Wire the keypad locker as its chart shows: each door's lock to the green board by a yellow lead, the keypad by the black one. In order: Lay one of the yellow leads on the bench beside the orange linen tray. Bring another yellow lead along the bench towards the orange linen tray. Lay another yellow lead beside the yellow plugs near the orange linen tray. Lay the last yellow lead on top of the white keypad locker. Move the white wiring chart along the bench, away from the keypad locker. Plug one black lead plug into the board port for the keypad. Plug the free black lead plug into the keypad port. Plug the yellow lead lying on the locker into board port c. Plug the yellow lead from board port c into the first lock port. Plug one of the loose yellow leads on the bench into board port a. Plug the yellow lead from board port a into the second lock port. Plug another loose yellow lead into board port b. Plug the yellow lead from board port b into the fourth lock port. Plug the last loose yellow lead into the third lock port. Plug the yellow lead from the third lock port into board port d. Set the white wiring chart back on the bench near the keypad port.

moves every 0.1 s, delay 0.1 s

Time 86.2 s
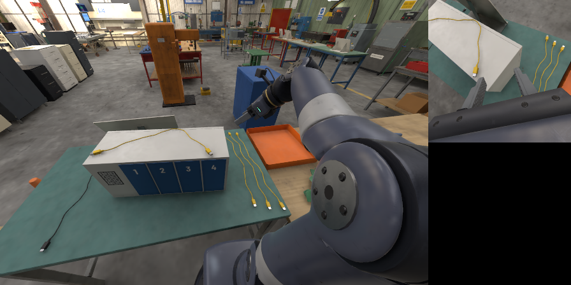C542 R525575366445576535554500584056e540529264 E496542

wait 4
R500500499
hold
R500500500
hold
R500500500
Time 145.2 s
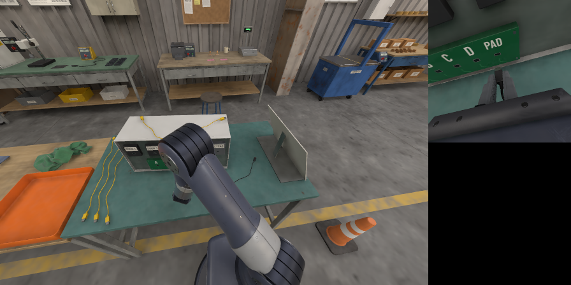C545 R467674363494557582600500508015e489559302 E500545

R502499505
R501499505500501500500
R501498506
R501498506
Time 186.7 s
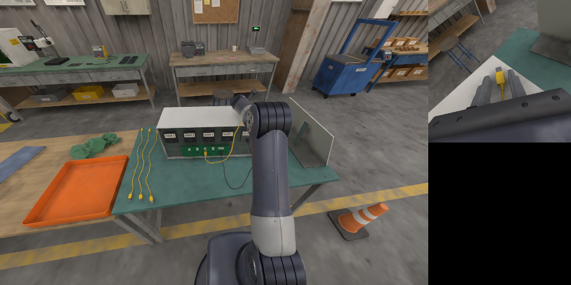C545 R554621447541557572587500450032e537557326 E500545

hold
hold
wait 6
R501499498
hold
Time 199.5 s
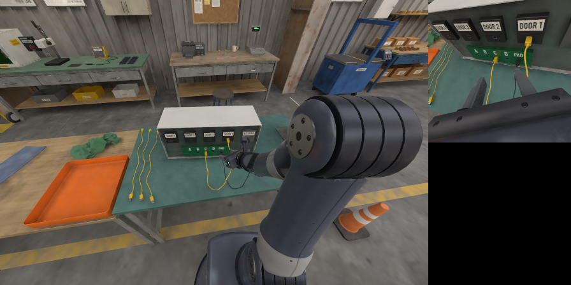C545 R515637367455557569584501554055e542531284 E500545

B494535496
B493542496
B492548495
B491554494
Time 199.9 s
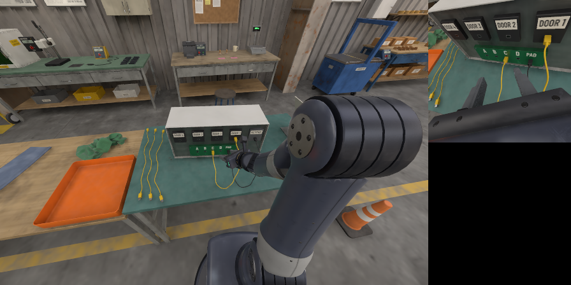C545 R515637367455557569584500554055e542531284 E500545

B490560494
B489563494
B488566493
B488568493
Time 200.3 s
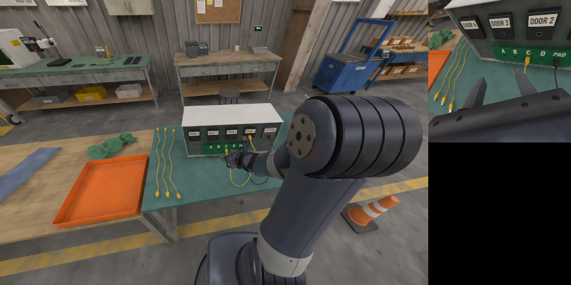C545 R515637367455557569584500554055e542531284 E500545

B488570493
B488570493
B489568493
B489566494
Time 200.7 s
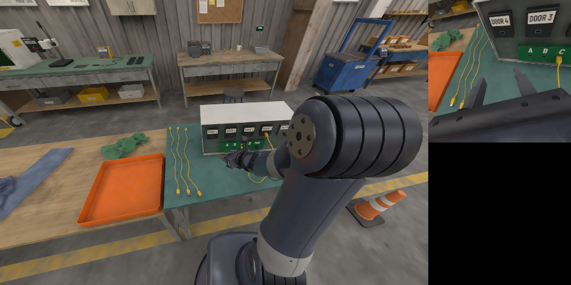C545 R515637367455557569584500554055e542531284 E500545

B489565494
B489560494
B491555494
B492550495
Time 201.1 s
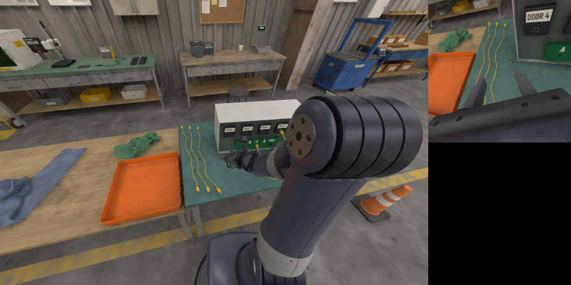C545 R515637367455557569584500554055e543531284 E500545

B493543495
B493535496
B495529497
B496522498
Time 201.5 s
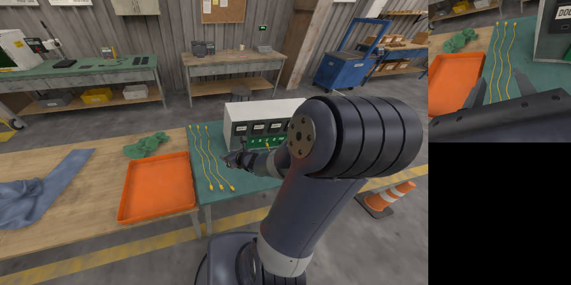C545 R515637367455557569584500554055e543531284 E500545

B498513499
hold
hold
hold
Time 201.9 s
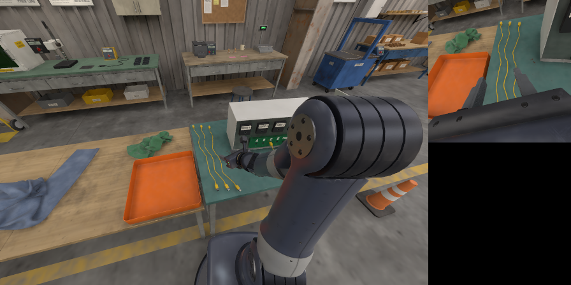C545 R516637367455557569584500554055e543531284 E500545

hold
hold
hold
hold
R500500499500498500500
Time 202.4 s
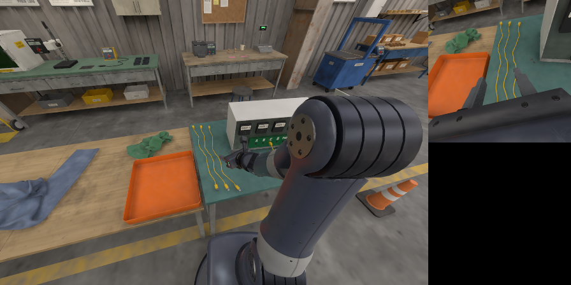C545 R515637367455557569584500554055e542531284 E500545

R499501498500496500500
R498502497500493500500
R497503497501490500500
R496504495501487500500
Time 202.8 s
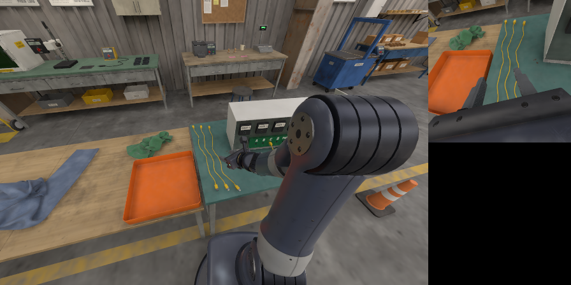C545 R514638366450557565579500561055e543531285 E500545

R495506493500484500500
R495506491499482500500
R495507490499481500500
R495507489500481500500
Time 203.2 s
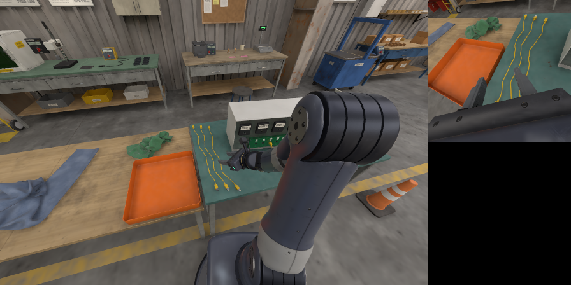C545 R512640363436557551562500578055e546533291 E500545

R496507490500481500500
R496506490500481500500
R496506490500481500500
R496507489500481500500
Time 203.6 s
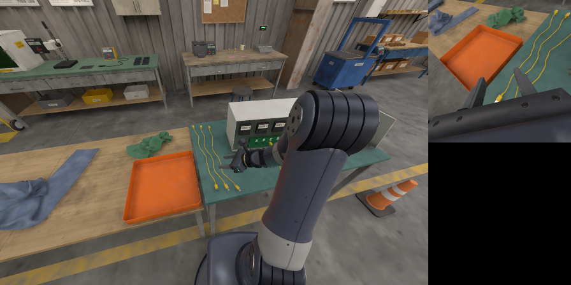C545 R510643359424557531537500593055e548537298 E500545

R496507489500482500500
R497506490500482500500
R497506490500481500500
R498507489500481500500
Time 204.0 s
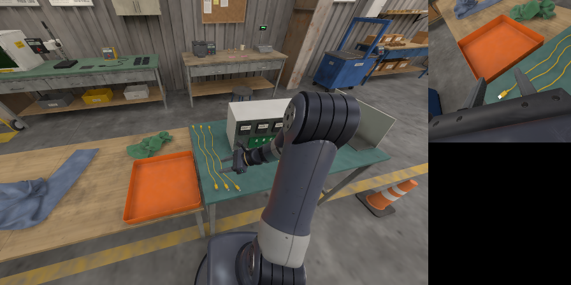C545 R509647355419558509510499599055e550540305 E500545

R498507489500481500500
R500506490500481500500
R502507491500481500500
R504507492501482499500
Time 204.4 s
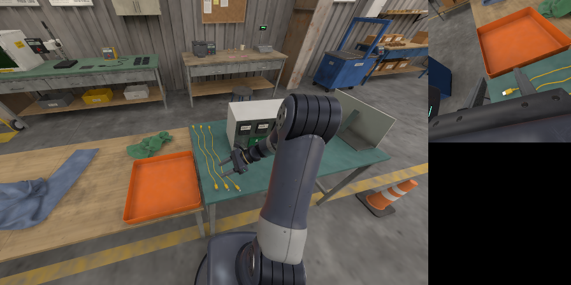C545 R508650350420558485481499598055e550545312 E500545

R506507493501482498500
R507507493501481498500
R508508493501481499500
R509507494501482499500
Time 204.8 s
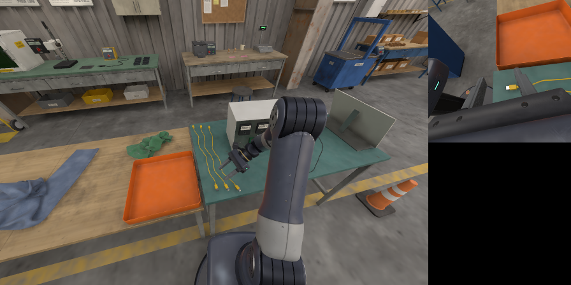C545 R511653348428560464455499589055e549549318 E500545

R509507494501482498500
R509507494501481498500
R509507494502481499500
R509508494502481499500
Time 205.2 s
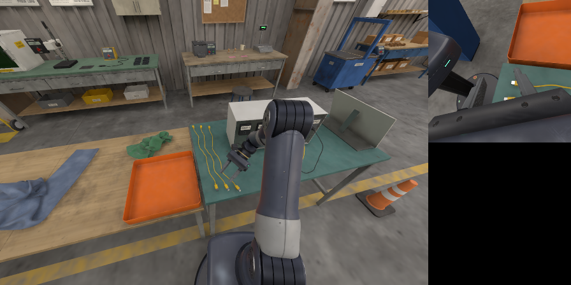C545 R515656345442562447432498573055e547553323 E500545

R510508495501482498500
R510507495501482498500
R510507495502481498500
R510507496502481498500
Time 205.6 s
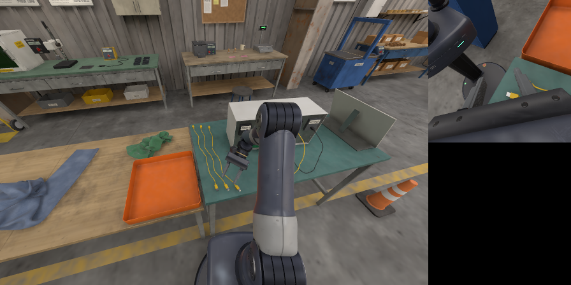C545 R519660344460565435414498551055e543557327 E500545

R510507497501482499500
R509507498500482499500
R509507500499481499500
R508507502499481499500
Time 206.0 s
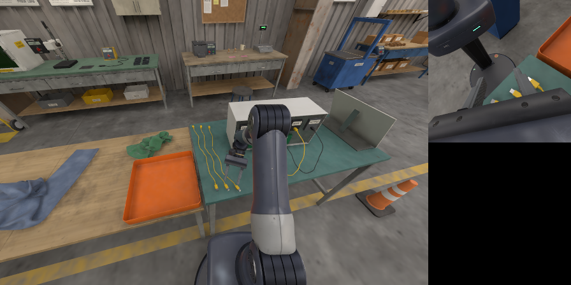C545 R523663343481566427403500525055e539560330 E500545

R508508503498482499500
R508507504498481499500
R507507505498481500500
R507507505497482500500
